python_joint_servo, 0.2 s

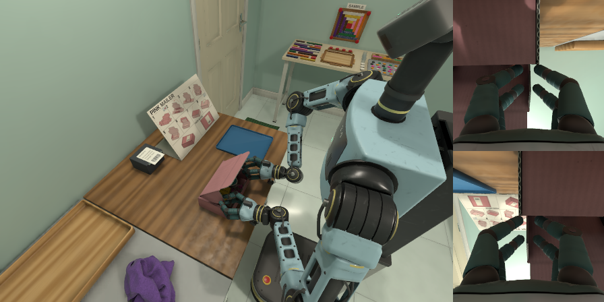R joints 52 27 -128 105 -36 -99 35, 403 -103 861, 97 1 -24, -1 100 -3, 16, tips 18 -15 131, 19 17 131, -19 15 131, -19 -15 131. L joints -3 34 -65 106 -71 -62 9, 405 107 861, 97 -1 -24, 2 100 3, 16, tips 19 16 131, 19 -16 131, -19 -16 131, -19 15 131. Torso joints 781. Base. Camera 208 514 1636, 29 -62 -72, -90 -43 0
right.servo_j([0.900, 0.464, -2.243, 1.840, -0.627, -1.722, 0.606])
right.gripper.move(0.016)
right.move_thumb(0.018, -0.015, 0.131)
right.move_index(0.019, 0.017, 0.131)
right.move_middle(-0.019, 0.015, 0.131)
right.move_ring(-0.019, -0.015, 0.131)
left.servo_j([-0.059, 0.588, -1.128, 1.845, -1.246, -1.086, 0.165])
left.gripper.move(0.016)
left.move_thumb(0.019, 0.016, 0.131)
left.move_index(0.019, -0.016, 0.131)
left.move_middle(-0.019, -0.016, 0.131)
left.move_ring(-0.019, 0.015, 0.131)
torso.move(0.781)
base.move(0.000, 0.000, 0.000)

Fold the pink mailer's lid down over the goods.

right.servo_j([0.900, 0.465, -2.243, 1.840, -0.626, -1.722, 0.604])
right.gripper.move(0.017)
right.move_thumb(0.018, -0.017, 0.131)
right.move_index(0.019, 0.016, 0.131)
right.move_middle(-0.019, 0.017, 0.131)
right.move_ring(-0.019, -0.017, 0.131)
left.gripper.move(0.017)
left.move_thumb(0.019, 0.018, 0.130)
left.move_middle(-0.019, -0.017, 0.131)
left.move_ring(-0.019, 0.017, 0.131)
